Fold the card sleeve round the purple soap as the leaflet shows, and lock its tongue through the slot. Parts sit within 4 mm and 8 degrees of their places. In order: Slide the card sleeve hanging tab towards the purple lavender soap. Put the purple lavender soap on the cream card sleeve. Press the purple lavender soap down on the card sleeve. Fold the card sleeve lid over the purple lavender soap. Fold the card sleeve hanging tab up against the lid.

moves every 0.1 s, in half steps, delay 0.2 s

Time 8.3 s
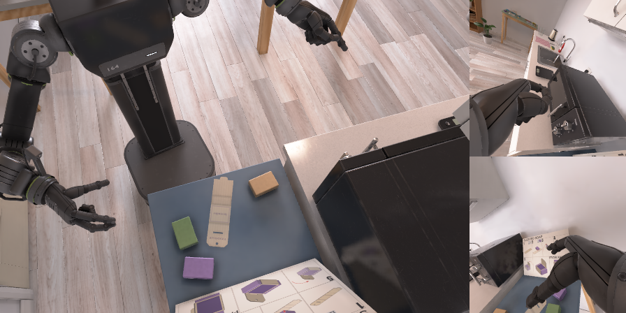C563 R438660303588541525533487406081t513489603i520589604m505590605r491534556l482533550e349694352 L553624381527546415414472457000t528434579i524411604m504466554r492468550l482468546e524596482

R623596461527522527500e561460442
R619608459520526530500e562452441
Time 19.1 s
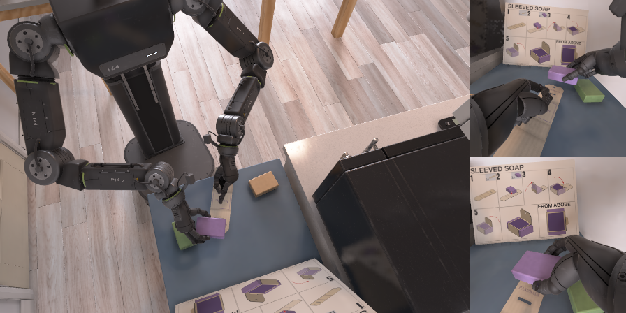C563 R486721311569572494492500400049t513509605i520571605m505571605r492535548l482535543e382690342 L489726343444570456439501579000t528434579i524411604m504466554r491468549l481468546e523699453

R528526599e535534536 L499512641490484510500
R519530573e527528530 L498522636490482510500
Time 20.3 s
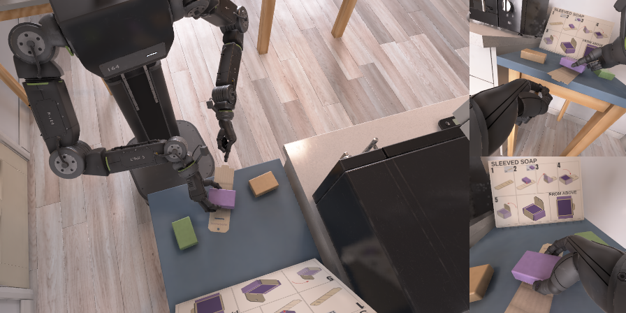C563 R492728331569572494491500400049t513509605i520571605m505571605r492535548l482535543e388698349 L490743379447557438424499565000t528434579i524411604m504466554r491468549l481468546e503699493

hold
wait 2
R496498501
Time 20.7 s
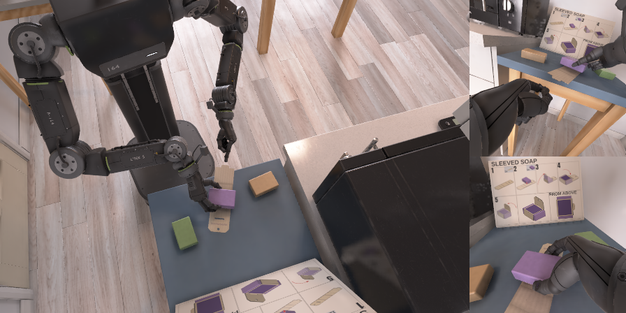C563 R491728331569572494491500400049t513509605i520571605m505571605r492535548l482535543e388698349 L490743379447558438424499565000t528434579i524411604m504466554r491468549l481468546e503699493

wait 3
R496504501 L494500487
R494510502 L493500472
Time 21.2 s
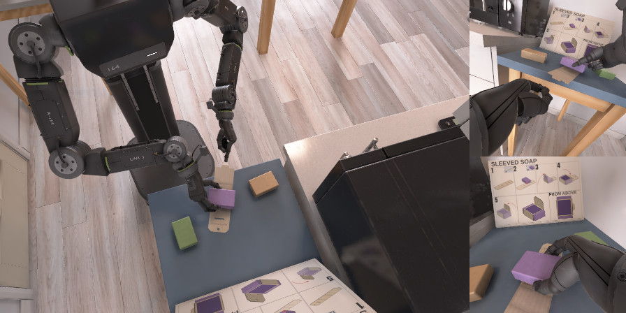C563 R491728331569572494491500400049t513509605i520571605m505571605r492535548l482535543e388698349 L490743379447558438424499565000t528434579i524411604m504466554r491468549l481468546e503699493

R494514502 L492502460499500498500
R496514501 L493502457
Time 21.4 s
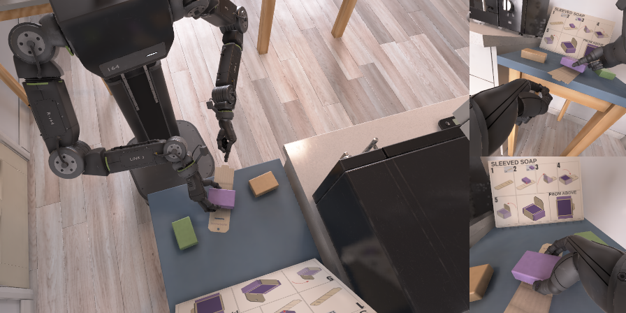C563 R491728331569572494491500400049t513509605i520571605m505571605r492535548l482535543e388698350 L489743378447558438424499565000t528434579i524411604m504466554r491468549l481468546e503700492

R497510500 L494502461
Rt502518498i500491500m499491499r500501499 L493500467
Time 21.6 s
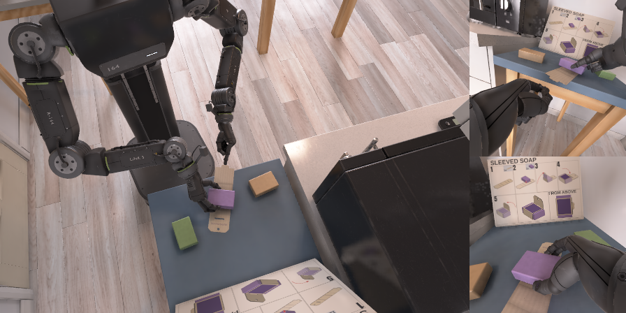C563 R491730331569572494491500400049t513509605i520571605m505571605r492535548l482535543e388698350 L489743375447557438424500565000t528434579i524411604m504466554r491468549l481468546e503702489

Rt501506500i500497500m500497500r500501500 L495500478
Rt500499500i500501500m500501500r500499500 L497500487
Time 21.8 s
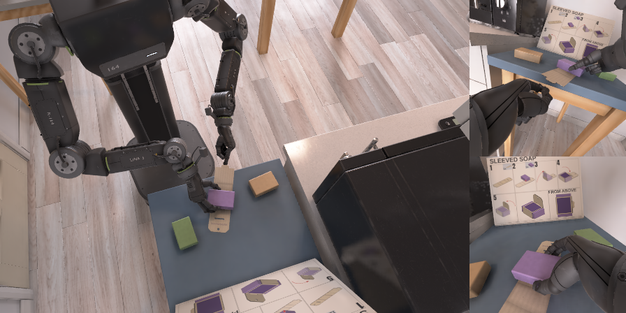C563 R491731331569572494491500400049t513509605i520571605m505571605r492535548l482535543e387699350 L488743371447558438424500565000t528434579i524411604m504466554r491468549l481468546e503704486

R498500501m500501500r500499500
Rt499499500i500502500m500502500
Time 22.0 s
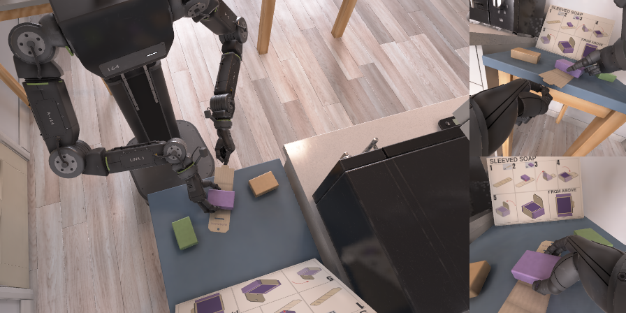C563 R491731331569572494491500400051t513508605i520572606m505572605r492536547l482535543e387699350 L488743369447558437424500565000t528434579i524411604m504466554r491468549l481468546e503705485

Rt500499500i500502500m500502500 L498498501
Rt500494500i499505500m500505500r500500501l500500501
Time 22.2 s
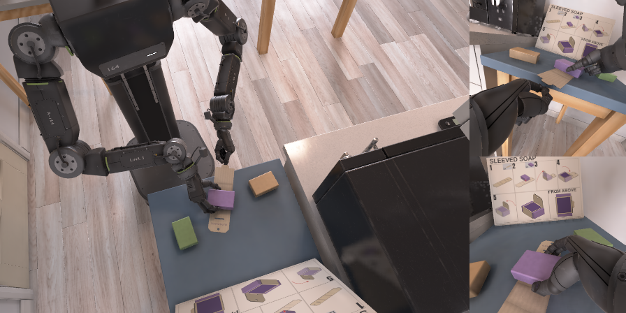C563 R491731331569572494491500400054t513507605i520573605m505573605r492535547l482535543e387699350 L488744369447558438424500565000t528434579i524411604m504466554r491468549l481468546e503705484

Rt500491500i500509500m500508500r500500503l501498502
Ri500506500m500506500r500499503l500499504
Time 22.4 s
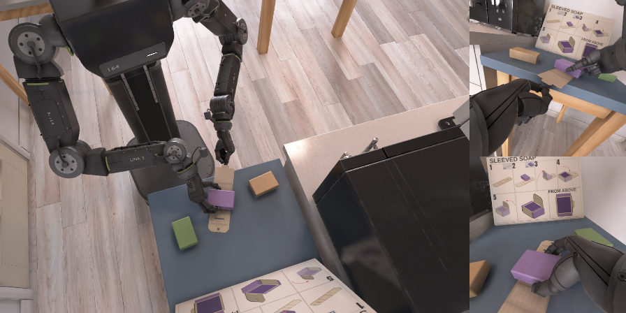C563 R491731331569572494491500400058t513505605i520575605m505575605r492535548l482535543e387699350 L488744369447558438424500565000t528434579i524411604m504466554r491468549l481468546e503705485

Ri500502500m500502500r500499505l500499503
hold
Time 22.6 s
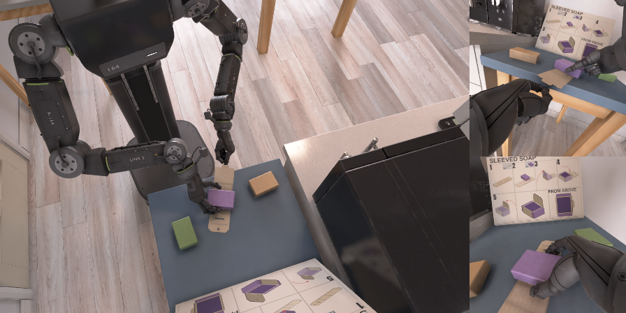C563 R491731331569572494491500400070t513498605i520581606m505581606r492534550l482533545e387699350 L488743369447558437424500565000t528434579i524411604m504466554r491468549l481468546e503705485

R498488501t500501500r500500503l500500501
R497474500499498498500l500500501
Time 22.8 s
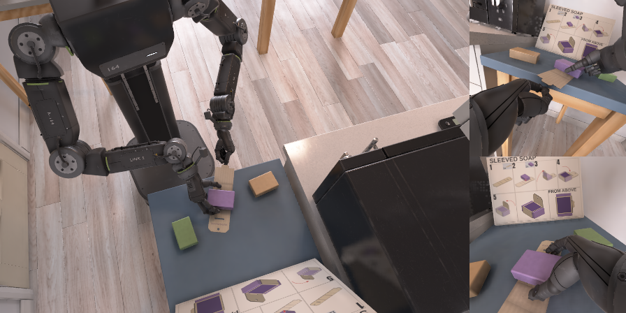C563 R491731331569572494491500400071t513497605i520581606m505581606r492533553l482533547e387699350 L488743369447558437424500565000t528434579i524411604m504466554r491468549l481468546e503705485

R494458487497494497500r500500502l500500501
R490450469498488494500l501500503e476470468
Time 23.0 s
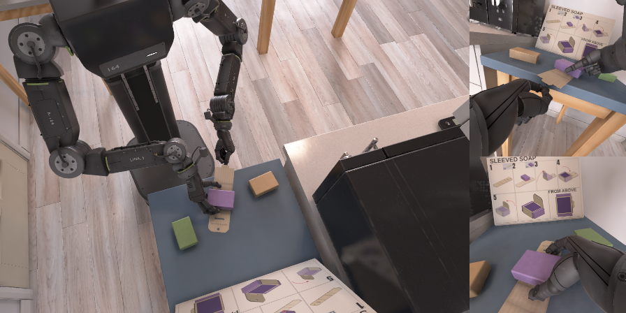C563 R491730331569572494491500400070t513498605i520581606m505581606r492534554l482533547e387698350 L488743369447558437424500565000t528434579i524411604m504466554r491468549l481468546e503705485

R484458443499484493500
R480476426501482492500
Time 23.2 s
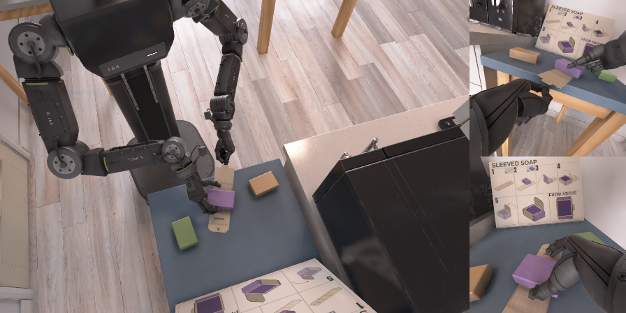C563 R490726329570571495493500400070t513498605i520581606m505581606r492533555l482533549e386697348 L488743369447558437424500565000t528434579i524411604m504466554r491468549l481468546e503705485

R480492426501484492500
R483500439501486492500
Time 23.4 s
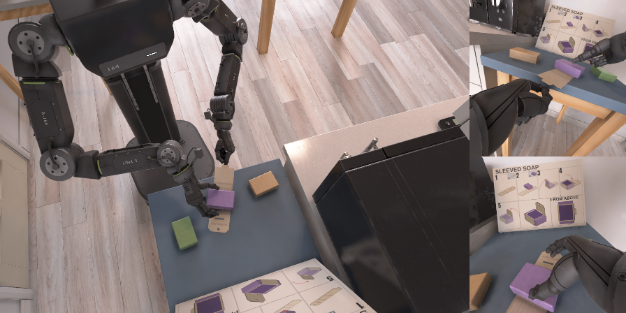C563 R489723324572570499498500400070t513498605i520581606m505581606r492533555l482533550e383694345 L488743369447558437424500565000t528434579i524411604m504466554r491468549l481468546e503705485

R487502462
hold
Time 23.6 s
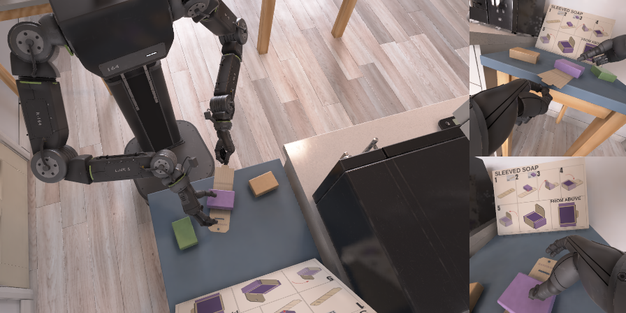C563 R488723318573568502503500400070t513498605i520581606m505581606r492533555l482533550e380692343 L488743369447558438424500565000t528434579i524411604m504466554r491468549l481468546e503705485

R496500493499498498500
hold
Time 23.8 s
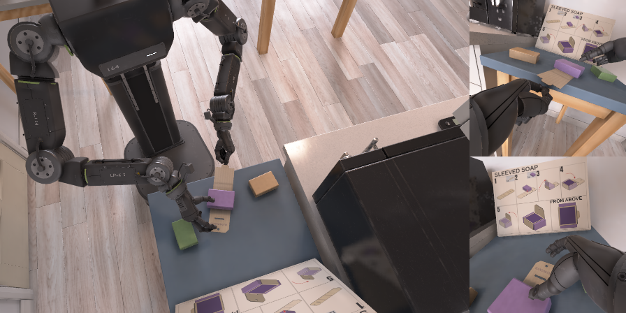C563 R487723316574567504505500400070t513498605i520581606m505581606r492533555l482533550e378691343 L488743369447558438424500565000t528434579i524411604m504466554r491468549l481468546e503705485

hold
hold
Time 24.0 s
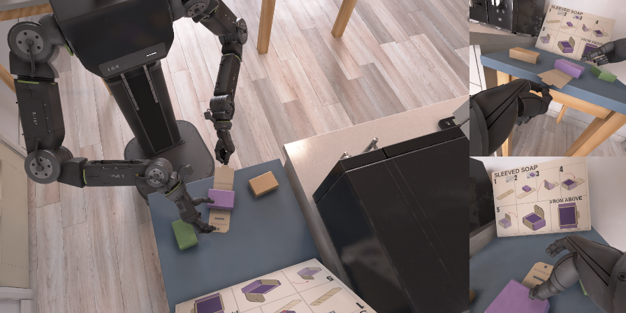C563 R487724316574567504505500400070t513498605i520581606m505581606r492533555l482533550e378691343 L488743369447558437424500565000t528434579i524411604m504466554r491468549l481468546e503705485

Rt500499500m500499500
Rt499498500i498502500m499489498
Rt500495499i496505499m499467484
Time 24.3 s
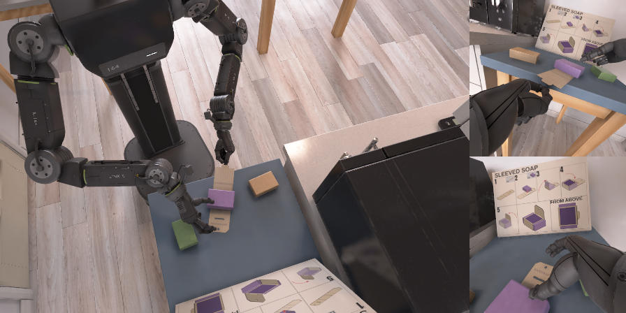C563 R487724316574567503505500400070t513498605i520581606m505580606r492533555l482533550e378691343 L488743369447558438424500565000t528434579i524411604m504466554r491468549l481468546e503705485

Rt500493499i494507499m499461469
Rt500493499m500473464
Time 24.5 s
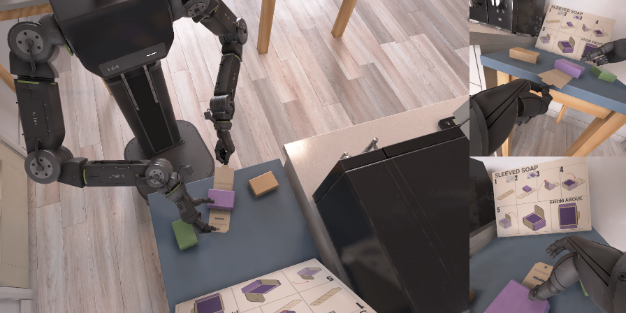C563 R487724316574567503505500400065t513496604i518584605m505564601r492533555l482533550e378691343 L488743369447558437424500565000t528434579i524411604m504466554r491468549l481468546e503705485

Ri498503499
Ri499501500m501497491
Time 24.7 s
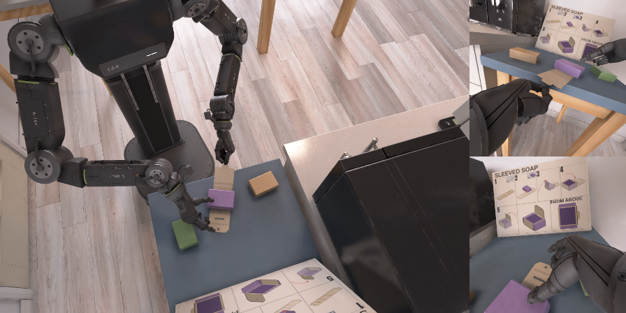C563 R487724316574567503505500400060t513491604i514588604m504540575r492533555l482533550e378691343 L488743369447558437424500565000t528434579i524411604m504466554r491468549l481468546e503705485

Rm501499495
Ri499500500
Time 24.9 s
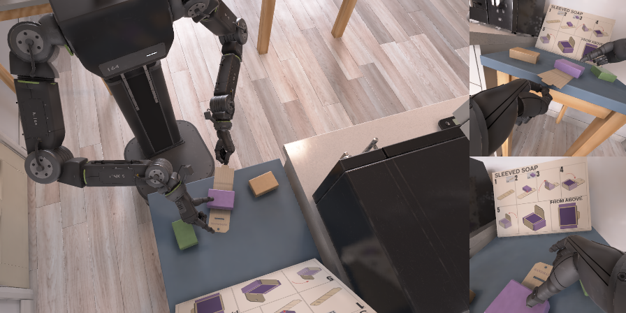C563 R487724316574567503505500400061t513490603i514589604m505537566r492533555l482533550e378691343 L488743369447558437424500565000t528434579i524411604m504466554r491468549l481468546e503705485

hold
R498502501t500508500i499495501 L498494501
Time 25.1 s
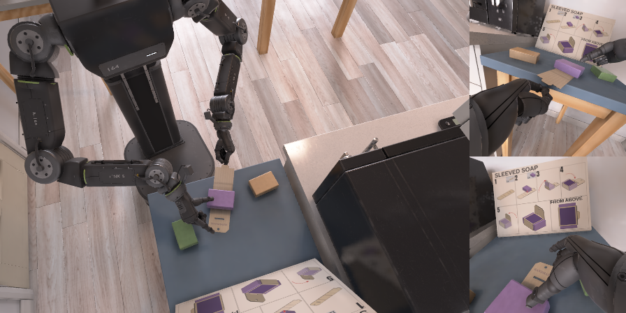C563 R487724316574567503505500400061t513489603i513589604m505537563r492533555l482533550e378691343 L488743369447558437424500565000t528434579i524411604m504466554r491468549l481468546e503705485

R500510503 L500486500
R500516503i500495501 L500476500
R500518503t500504500i500496501 L500468500e520490499
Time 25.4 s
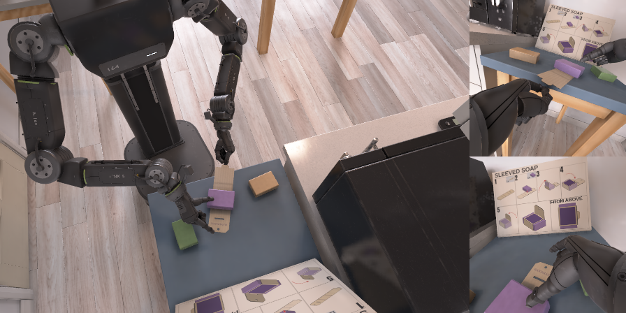C563 R487724316574567503505500400055t513494604i513586605m506537563r492533555l482533550e378691343 L488743369447558438424500565000t528434579i524411604m504466554r491468549l481468546e503704485

R498516501t500508501i500491502m500500499r500500499l500500499 L499460498e523490497
R497514500t500500501i500498499r499500500l500499500 L498456494e523490494
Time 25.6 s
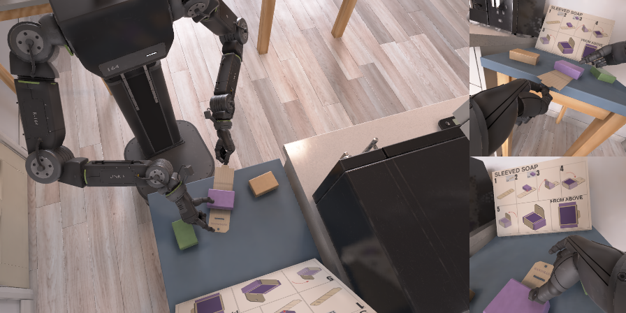C563 R487725316574567504505500400050t513497603i512583605m506537563r492533555l482533550e379692343 L488741369447558438424500565000t528434579i524411604m504466554r491468549l481468546e504704485

R497510500t500498500 L497452490498500501500e522492489
Rt497496499 L497450484
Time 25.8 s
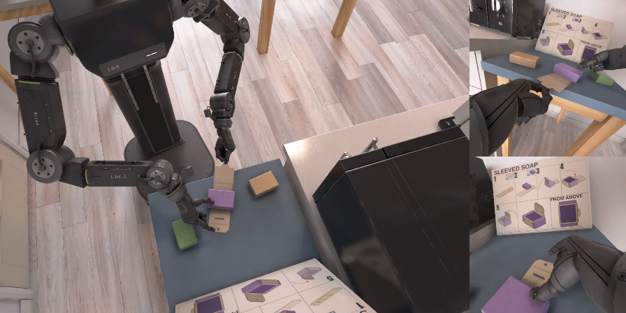C563 R487727316574567504505500400044t514501604i512578606m506537562r492533555l482533550e379693344 L488738369447558438424500564000t528434579i524411604m504466554r491468549l481468546e506703484

Rt496497499m500500501 L497448477
Rt496497499 L496444467i501497498
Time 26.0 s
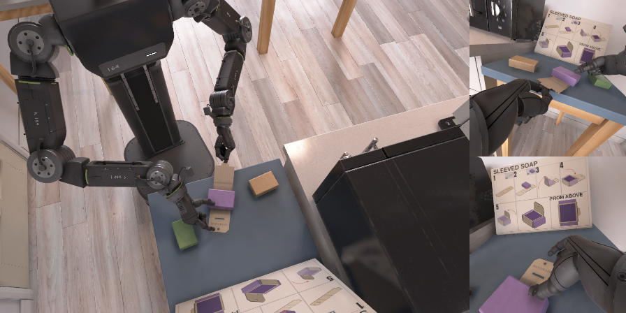C563 R487727316574567504505500400046t516500604i513580605m506537562r491533555l482532550e379693344 L488734368447557437424500564000t528434579i524411604m504466554r491468549l481468546e508702483

Rt495497499 L494442455i501497498
Rt494497499 L493442444i501497498
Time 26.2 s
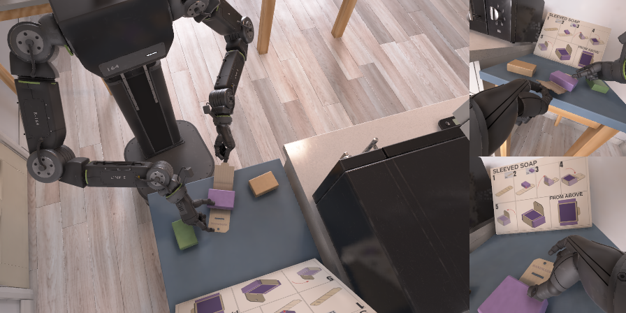C563 R487727316574567504505500400047t517499604i512580604m506537562r491533555l482532550e379693344 L488730366447557437423500564000t528434579i524411604m504466554r491468549l481468546e510702481

Rt493497499 L493450435i501496497
Rt492498500 L492458431i501496496
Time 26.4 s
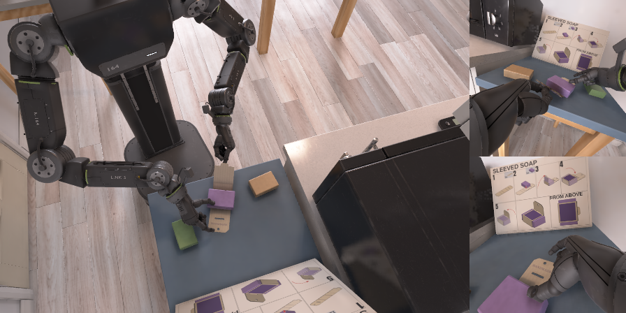C563 R487727316574567504505500400048t517498603i512581604m506537563r491533555l482532550e379693344 L488726362447557437423500564000t528434579i524411604m504466554r491468549l481468546e511704477

R500502503t491498500 L492472431i501495496
L494486433i501496496
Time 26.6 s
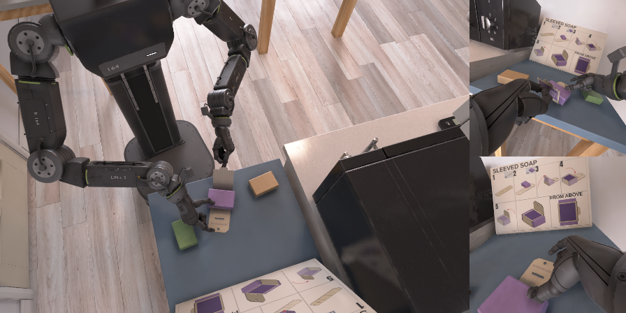C563 R487727316574567504505500400048t516498603i512581604m506537563r491533555l482532550e379693344 L487722357447557437423500564000t528434579i524410604m504466554r491468549l481468546e512705470

Rt491498499 L493500438i500497496
Rt490499499 L494516445e493514444
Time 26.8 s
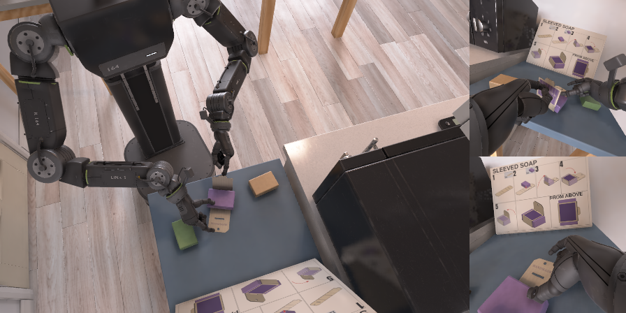C563 R487727316574567504505500400049t516498604i512581604m506537563r491533555l482532550e379693344 L487720351447557437424500564000t528434579i524408601m504466554r491468549l481468546e511707464

L496526457i501496498e491510458
Rt489499499 L497532468i500500502
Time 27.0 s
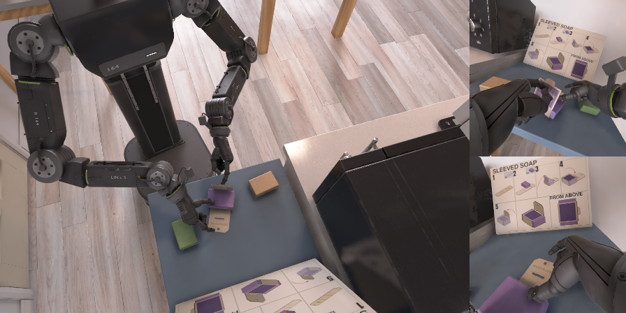C563 R487727316574567504505500400049t515497604i512581604m506537563r491533555l482532550e379693344 L486720346447557437424500564000t528434579i524407599m504466554r491468549l481468546e510708460

R491500502t495503496i500494493 L498530478i500501503
R480496501t497509490i500489487 L498522488i499503503
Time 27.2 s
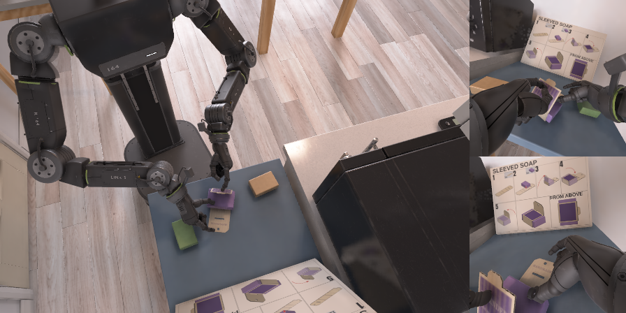C563 R487727316574567504505500400049t515498604i512581604m506537563r491533555l482532550e379693344 L486722342447557437424500565000t528434579i525404598m504466554r491468549l481468546e510709457

R466490502t498513488i501490489e468490493 L497516497
R454484501t500513491i501490494 L497514503
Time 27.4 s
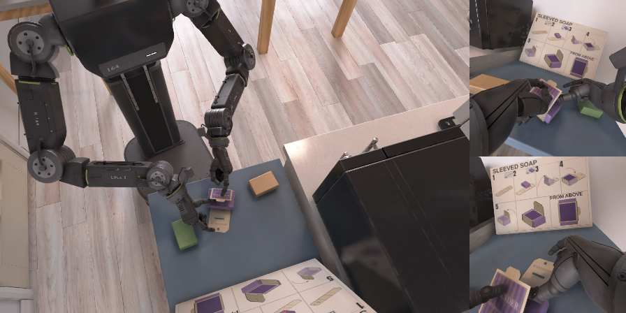C563 R487727316574567504505501400045t515499602i513575601m506537563r491533555l482532550e378693344 L486725340447557437424500565000t528434579i525405600m504466554r491468549l481468546e509710456

R460480502501500504500t501511495i501490498 L498516507i500503501
R477478501506500513500t501509498i501490499 L499518506
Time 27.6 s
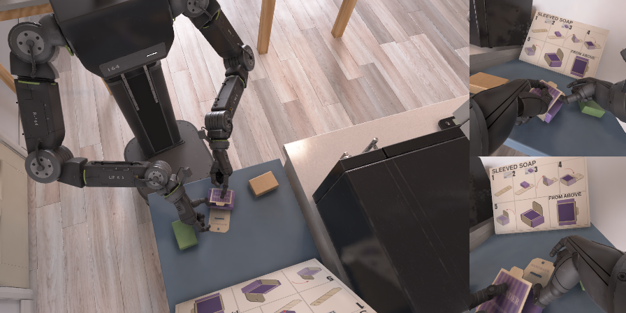C563 R484727316574567504505500400031t513509593i513568592m506537563r491533555l482532550e375692343 L486726340447557437424500565000t528434579i524406601m504466554r491468549l481468546e508710456

R500478497511498522500t501509500i501495500 L501520504i499502501
R516480494513498528500t500505500i500499500 L500520503
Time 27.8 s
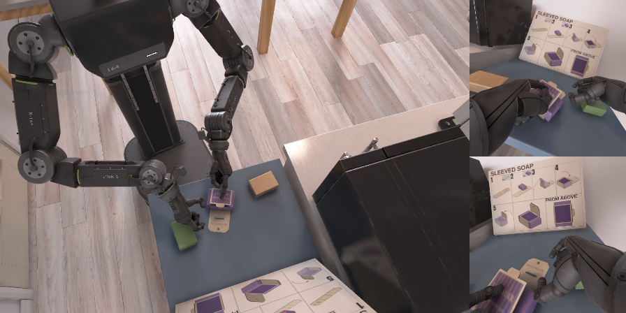C563 R481725316573568504505500400021t514515591i514561591m506537563r491533555l482532550e372690342 L485727340447557437424500565000t528434579i525407602m504466554r491468549l481468546e508710457

R524486491513498531500t499499499i500497499m500500499r500501499l500501499 L500518503
R525492490514498533500t500495500i500498500r500501500l500501500
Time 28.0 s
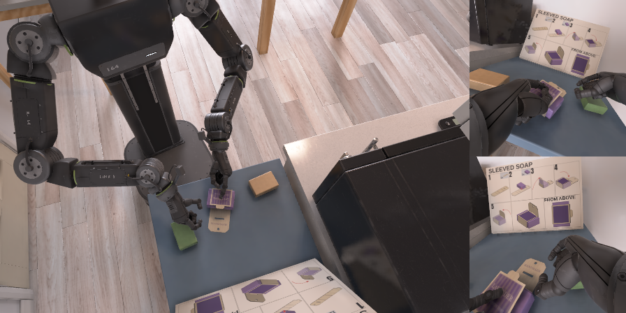C563 R481724316569572506505504400015t514520591i514558591m506537563r491533555l482532550e375687340 L486729341447557437424500565000t528434579i525408602m504466554r491468549l481468546e507710457

R525496490514498533500t500501500
R525500487514500533500t501503500
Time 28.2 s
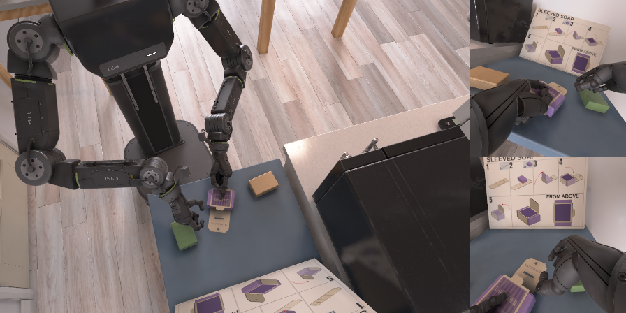C563 R483723315563577509505508400015t513520590i514557591m506537562r491534555l482533550e380685338 L486730341447557437424500565000t528434579i526408602m504466554r491468549l481468546e507711457

R524504485514500533500t501504500
R524506485511500532500t501503499i501495499l500500499 Li496502501
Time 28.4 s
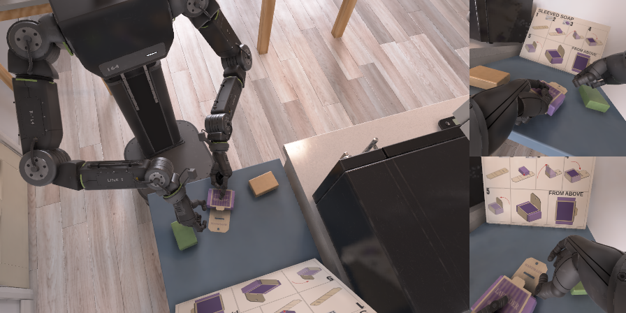C563 R484723314555582513504512401014t514520591i514556591m506537562r491534555l482533550e385682337 L486730341447557437424501565000t528434579i527407602m504466554r491468549l481468546e506711457

R521508485513498531500t500501500i500499500m500500501l500499500e569466495
R520510486513498531500t500503499i500497499m499500500
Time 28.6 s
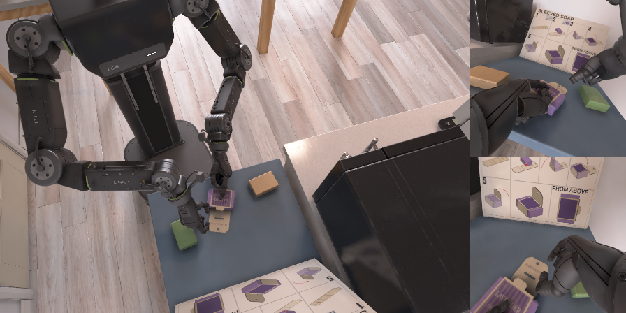C563 R486724313548586516503517401012t514522590i514556591m506537562r491534555l482533550e390680336 L486730341447557437424501565000t528434579i527407602m504466554r491468549l481468546e506711457

R518512485513498531500t500500501i500502500 Li495502500
R517514486513500531500l501500500e575460506
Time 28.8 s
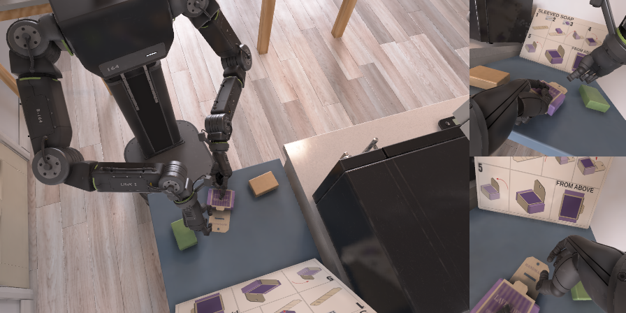C563 R488725312540589519502520402010t515523590i515554591m506537562r491534555l482533550e396677336 L486730341447557437424501565000t528434579i527408602m504466554r491468549l481468546e506711457

R514518486513500531500e577456509 Li494502501
R514522486511500529500e580454515 Li494503501
